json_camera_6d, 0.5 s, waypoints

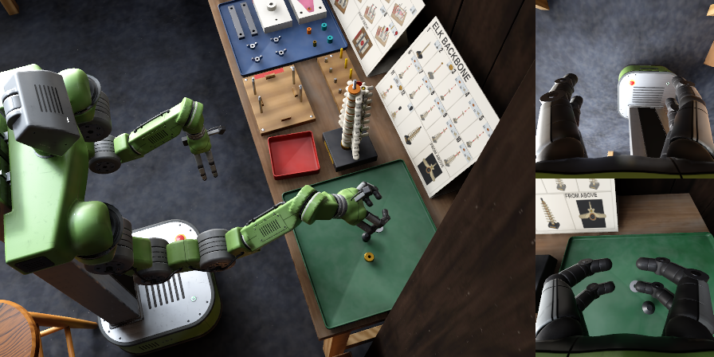R 301 79 1391, 81 6 59, 27 84 -46, 29, tips 18 -23 130, 18 22 130, -18 22 130, -18 -22 131. L -211 -72 1735, 7 47 88, 28 84 -47, 126, tips 18 74 147, 18 -74 147, -18 -74 147, -18 74 147. Base. Camera 2196, -7 -47 -88
{"right": {"position": [0.301, 0.079, 1.391], "rotation": [0.525, -0.534, -0.663, 0.273, 0.843, -0.463], "gripper": 0.029, "thumb": [0.018, -0.023, 0.130], "index": [0.018, 0.022, 0.130], "middle": [-0.018, 0.022, 0.130], "ring": [-0.018, -0.022, 0.131]}, "left": {"position": [-0.211, -0.072, 1.735], "rotation": [0.958, -0.278, 0.071, 0.278, 0.839, -0.468], "gripper": 0.126, "thumb": [0.018, 0.074, 0.147], "index": [0.018, -0.074, 0.147], "middle": [-0.018, -0.074, 0.147], "ring": [-0.018, 0.074, 0.147]}, "base": [0.000, 0.000, 0.000]}

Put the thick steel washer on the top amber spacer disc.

{"right": {"position": [0.321, 0.112, 1.415], "rotation": [0.520, -0.539, -0.663, 0.272, 0.840, -0.469], "gripper": 0.029, "thumb": [0.018, -0.023, 0.130], "index": [0.018, 0.022, 0.130], "middle": [-0.018, 0.022, 0.130], "ring": [-0.018, -0.022, 0.130]}, "left": {"position": [-0.211, -0.072, 1.735], "rotation": [0.958, -0.277, 0.072, 0.278, 0.839, -0.468], "gripper": 0.126, "thumb": [0.018, 0.074, 0.147], "index": [0.018, -0.074, 0.147], "middle": [-0.018, -0.074, 0.147], "ring": [-0.018, 0.074, 0.147]}, "base": [0.000, 0.000, 0.000]}
